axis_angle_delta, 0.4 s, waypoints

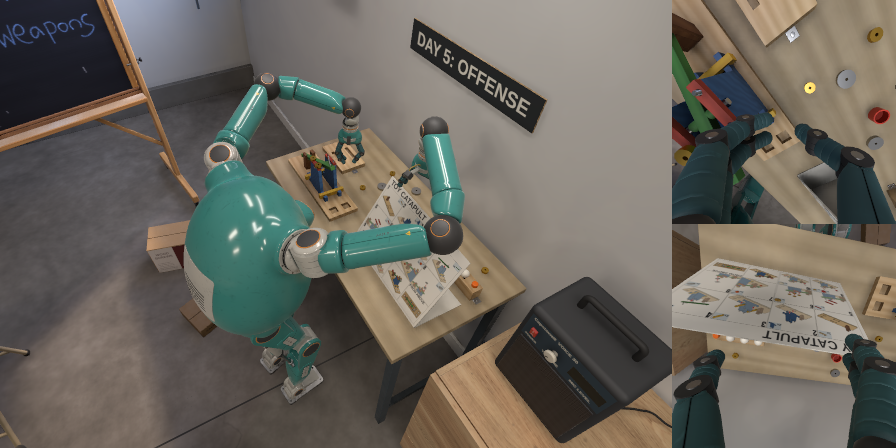R 453 -239 339, 0 0 -100, 0 100 0, 126, tips 0 -75 146, 12 74 147, -12 74 147. L 525 173 178, 0 1 -100, 65 -76 -1, 23, tips 0 20 145, 12 -20 146, -12 -20 147. Base. Camera -309 -760 1204, 42 51 -75, 77 -64 -1

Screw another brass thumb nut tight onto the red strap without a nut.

right position: 0.0 0.0 -0.1; rotation: -0.72 -0.57 -0.38 0.2; index: 0.0 0.0 0.0; middle: 0.0 0.0 0.0
left position: 4.5 -2.4 -8.1; rotation: -0.01 0.01 1.00 32.7; gripper: 2.3; thumb: 0.0 0.0 0.0; index: 0.0 0.0 0.0; middle: 0.0 0.0 0.0
base: 0.0 0.0 0.0
